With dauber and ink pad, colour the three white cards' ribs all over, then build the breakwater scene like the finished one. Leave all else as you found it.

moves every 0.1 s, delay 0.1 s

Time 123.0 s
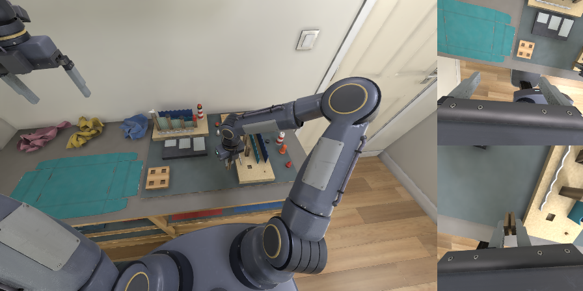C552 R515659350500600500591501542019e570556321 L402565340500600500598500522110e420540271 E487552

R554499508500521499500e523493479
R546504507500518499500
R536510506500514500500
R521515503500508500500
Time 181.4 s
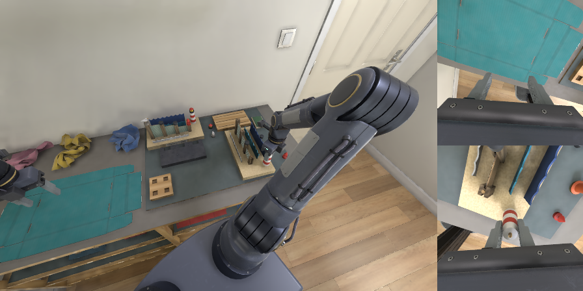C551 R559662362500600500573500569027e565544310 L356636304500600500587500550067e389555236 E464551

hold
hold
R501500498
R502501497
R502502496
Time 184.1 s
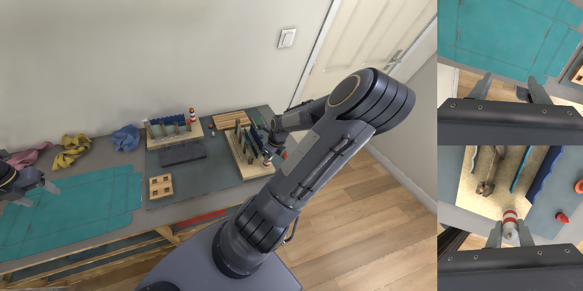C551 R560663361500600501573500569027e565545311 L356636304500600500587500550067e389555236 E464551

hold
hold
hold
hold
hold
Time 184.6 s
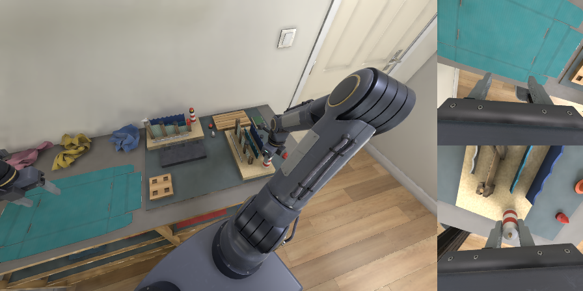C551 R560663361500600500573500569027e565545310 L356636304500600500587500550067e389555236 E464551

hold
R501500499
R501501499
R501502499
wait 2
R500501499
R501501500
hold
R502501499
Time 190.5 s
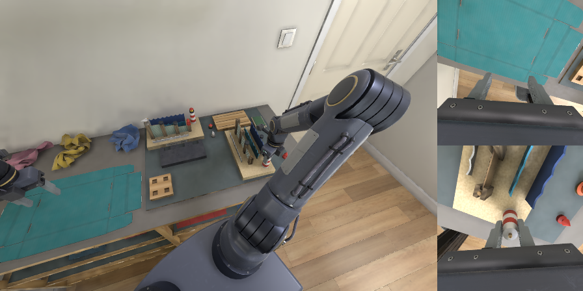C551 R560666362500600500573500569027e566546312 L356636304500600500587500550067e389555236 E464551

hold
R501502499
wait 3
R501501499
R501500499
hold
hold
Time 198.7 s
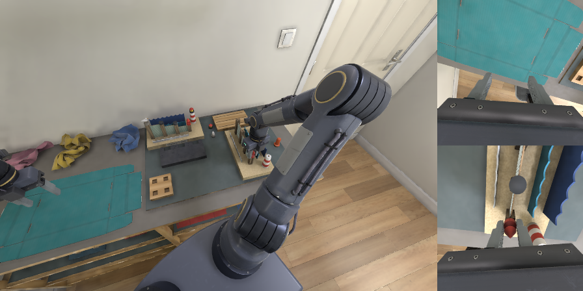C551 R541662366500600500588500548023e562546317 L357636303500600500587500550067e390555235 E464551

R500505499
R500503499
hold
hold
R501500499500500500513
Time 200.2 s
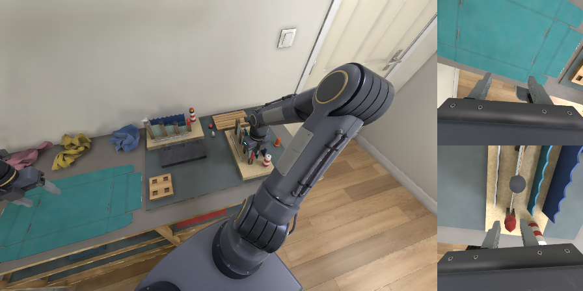C551 R541659366500600500588500548036e560544314 L357636303500600500587500550067e389555235 E464551

R490477514501495501500
R482492525501492502500
R474505535502489503500
R470513540502487503500e508527542
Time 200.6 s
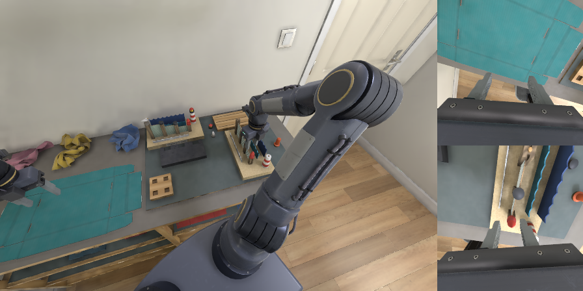C551 R537649372499600501585500553036e559542312 L357636304500600500587500550067e390555236 E464551

R469516542502486503500e506531544
R469516542503487503500e500531543
R469515541503487503500e495531540
R469515541503487503500e492533538
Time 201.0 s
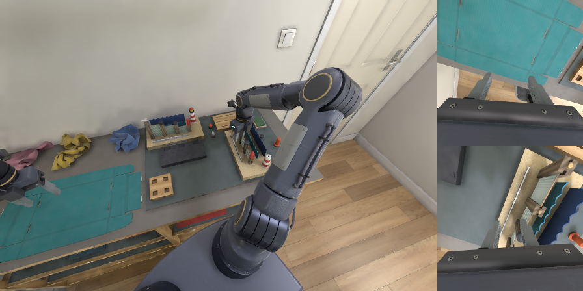C551 R524655389494600503573502568036e561555330 L357636303500600500587500550067e390555235 E464551

R468516541503486503500
R468516541503486503500
R469516541503486503500
R470516541504487503500
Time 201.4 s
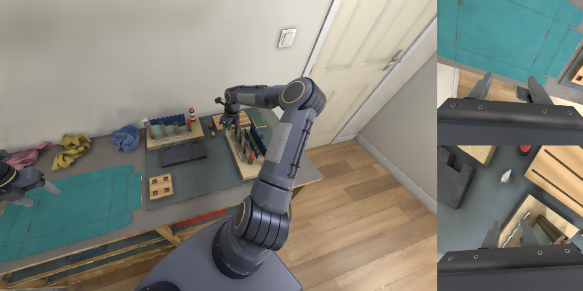C551 R511662407489599504558503582036e556569345 L357636303500600500587500550067e390555235 E464551

R469516541503487503500
R469515541503487503500
R469515541503487503500
R475513534503489503500
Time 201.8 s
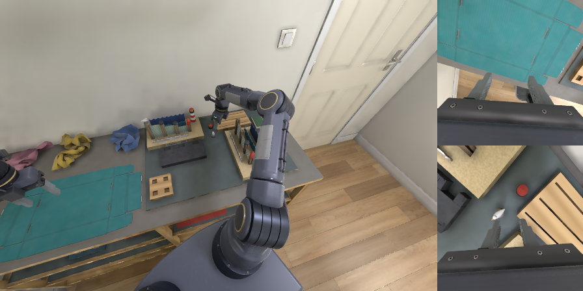C551 R498669424484599505541502591036e545586357 L357636303500600500587500550067e390555235 E464551

R481509524503492502500
R489505515502495501500
hold
hold
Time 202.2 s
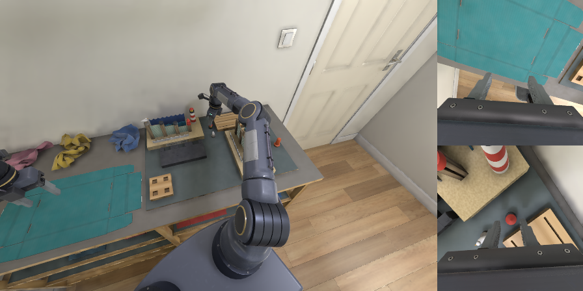C551 R489674436481598505529500596036e533600362 L357636303500600500587500550067e390555235 E464551

R501498499
hold
R500502499
R500507499
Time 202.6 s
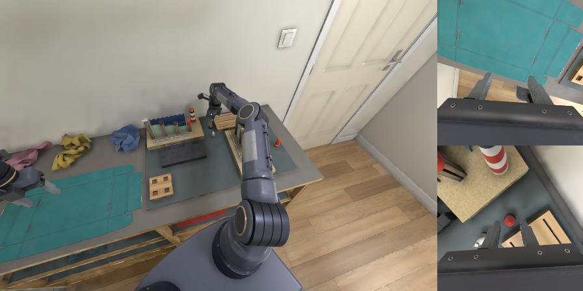C551 R489674436481598506529500596036e532600362 L357636303500600500587500550067e390555235 E464551

R500514499
R500518499
R500518498
R501515498
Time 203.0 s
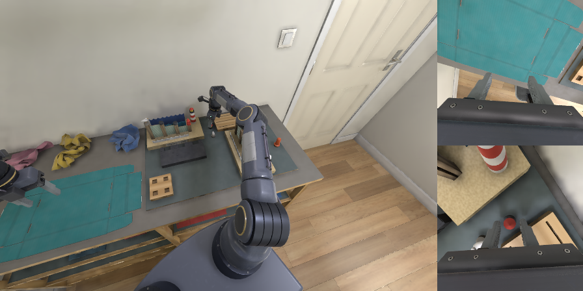C551 R489679436480598506529500596036e532603363 L357636303500600500587500550067e390555235 E464551

R500510498
hold
hold
R500498499501500500486
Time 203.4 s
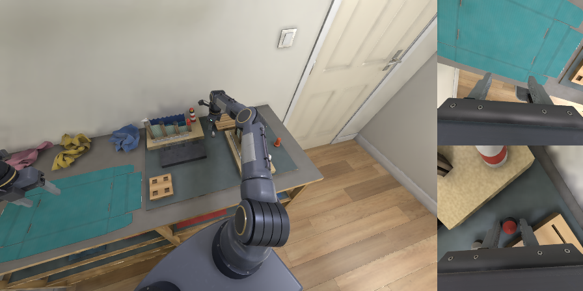C551 R489684436481598506529500596036e532606363 L357636303500600500587500550067e390555235 E464551

hold
R501499499
hold
hold
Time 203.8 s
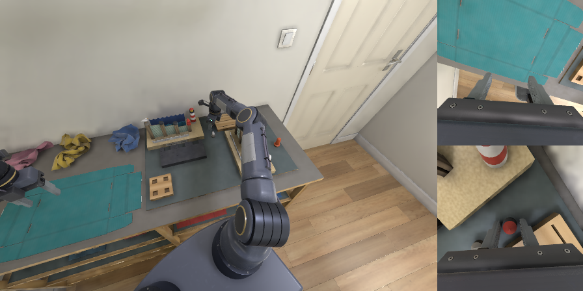C551 R489684436481598506529499596035e532605363 L357636303500600500587500550067e390555235 E464551

R500499498500500500493
R500497498
R501489499
R501478498e504493499
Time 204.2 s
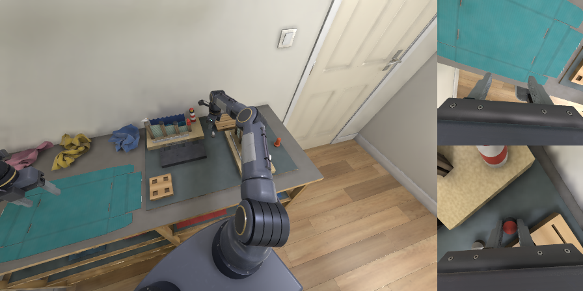C551 R489684436481598506529499596025e532605363 L357636303500600500587500550067e390555235 E464551

R505468493500501501500e513481497
R512463487500502500500
R523466477500504500500
R530472467499506500500
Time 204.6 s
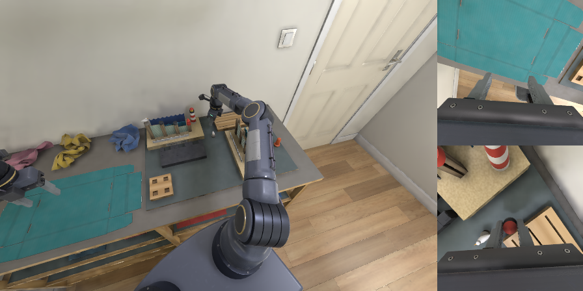C551 R492670432481598507531499595025e542592359 L357636303500600500587500550067e390555235 E464551

R535475462499508501500
R536476460499508501500
R536477461500507500500e534463468
R536477461500507500500
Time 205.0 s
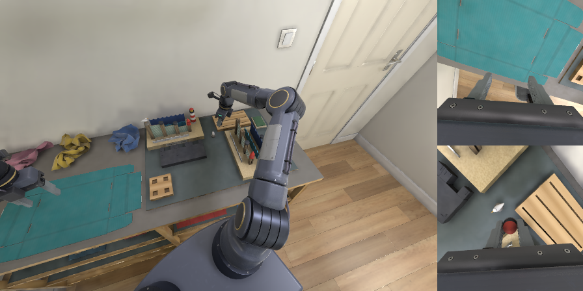C551 R505661419481598509540500592025e554577351 L357636303500600500587500550067e390555235 E464551

R537478461499508500500
R536479462499508500500
R536482462499507500500
R537485460500508500500
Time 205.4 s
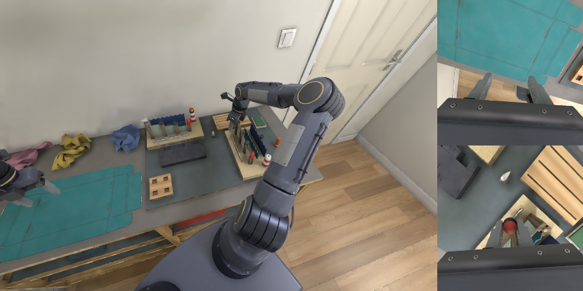C551 R520652403482598511550500587025e565562335 L357636303500600500587500550067e390555235 E464551

R539490458500508500500
R539494459500508500500
R539497459499508500500
R539498459499508500500
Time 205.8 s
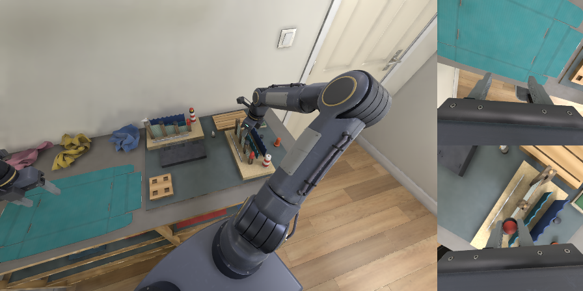C551 R536648387483598513559499580025e567549316 L357636303500600500587500550067e389555235 E464551

R539498458500508500500
R538498459500508500500
R532503465500507500500
R526509473499505500500
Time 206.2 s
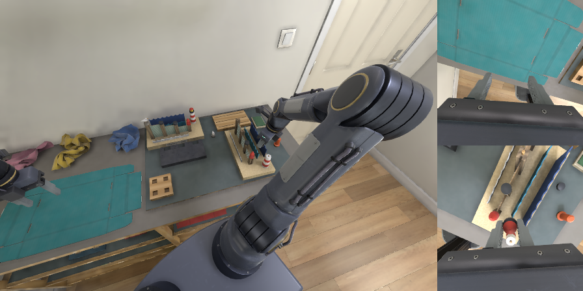C551 R552648370485598515569500573025e560539302 L356636304500600500587500550067e389555236 E464551

R516514483499503500500
R508516491
R503511497
R501504499
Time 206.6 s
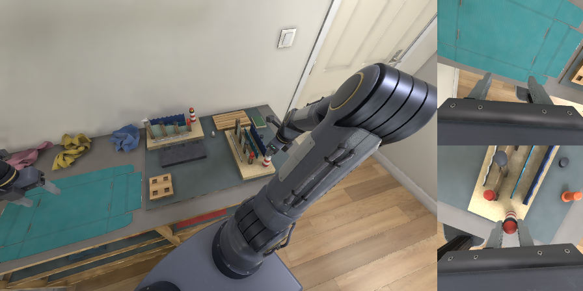C551 R559653362485598515572500569025e559538300 L356636304500600500587500550067e389555236 E464551

hold
hold
R500500499
R500502499
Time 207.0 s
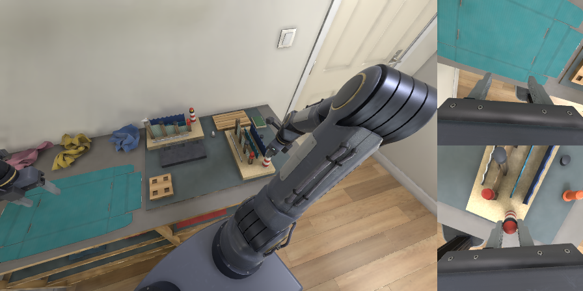C551 R560654362486598515572500569025e560539301 L356636304500600500587500550067e389555236 E464551

R500504499e507503501
R500505499
R501504498
R500504499
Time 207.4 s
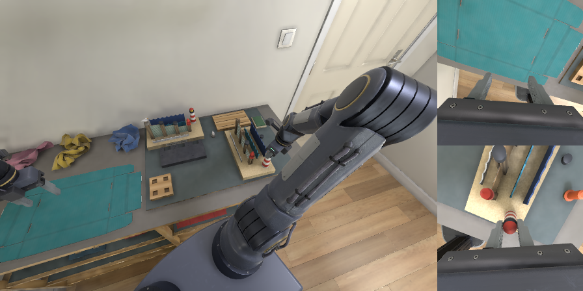C551 R559656362486598515572500569025e562540301 L356636304500600500587500550067e389555236 E464551

hold
hold
hold
R501500499500500500515
hold
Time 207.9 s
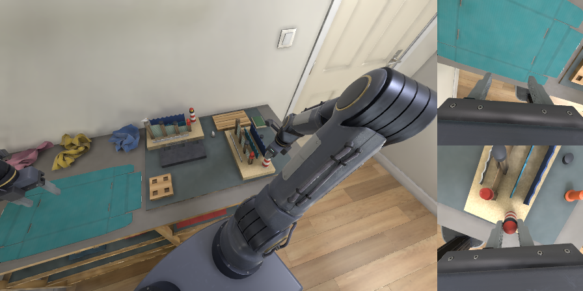C551 R559657362486598515572500569025e563541302 L356636304500600500587500550067e389555236 E464551

hold
hold
R500497499
R500489499
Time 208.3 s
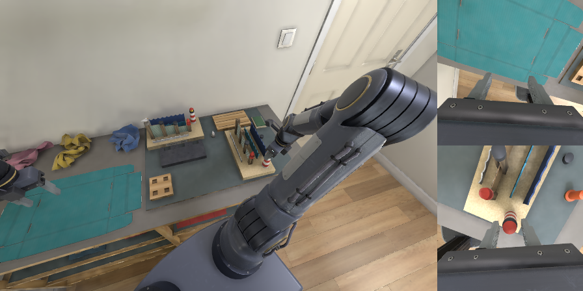C551 R560657362486598515572500569040e563541302 L356636304500600500587500550067e389555236 E464551

R500480499
R500472500
R500469503500499500503
R502478514500496499500
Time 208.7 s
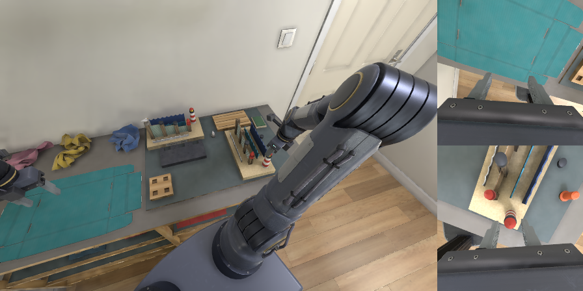C551 R559648363486598515572500569040e557537299 L356636304500600500587500550067e389555236 E464551

R504493526499492497500
R505508537498489496500
R506516544497488496500
R505520547497487496500
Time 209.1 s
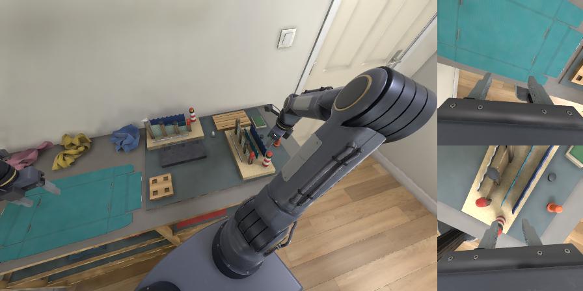C551 R561647375488599511563499578043e563541303 L356636304500600500587500550067e389555236 E464551

R505521547498487495500
R505522546498487495500
R506525545498488495500e513544544
R505530540498489496500
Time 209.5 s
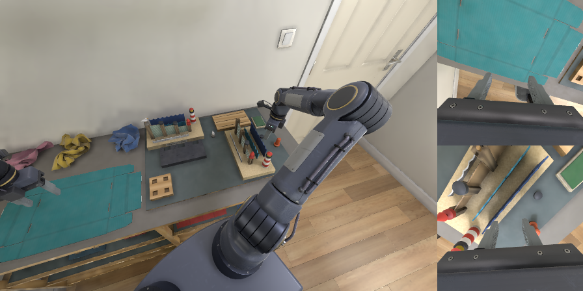C551 R563656395493600505547499588043e575557321 L356636304500600500587500550067e389555235 E464551

R505534536499489496500
R504537534499490496500
R503537531499491497500
R503528522499494498500
